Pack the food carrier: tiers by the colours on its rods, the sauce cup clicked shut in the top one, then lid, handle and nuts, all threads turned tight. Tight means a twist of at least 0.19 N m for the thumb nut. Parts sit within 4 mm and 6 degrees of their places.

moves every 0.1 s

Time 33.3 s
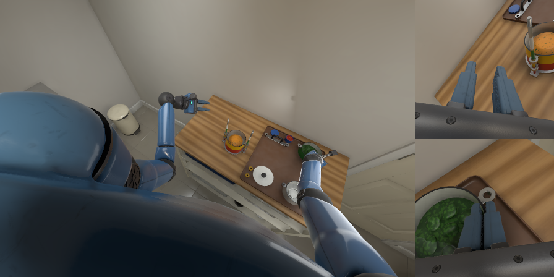C560 R674713340570562536546499411007e591635265 L502656390581550530498553415026e457648296

hold
hold
R499491500
R495482501
R483473505
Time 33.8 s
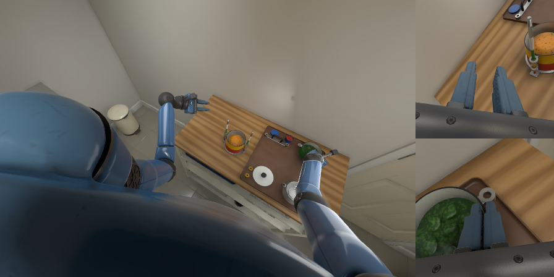C560 R673710340570562536546499411007e588638262 L502656390581550530498553415026e457648296

R470467508
R462465510
R459465512
R459466512501501500500
R458467513
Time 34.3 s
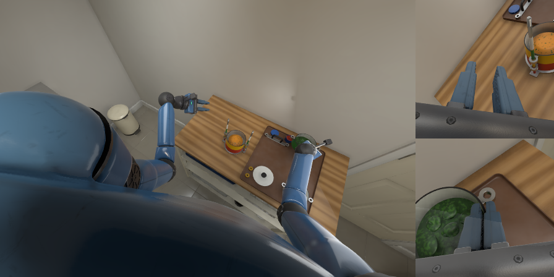C560 R653692345570562535546499411007e575645254 L502656390581550530498553415026e457648296

R458467513
R458467512
R458467512
R458467512
R458466513
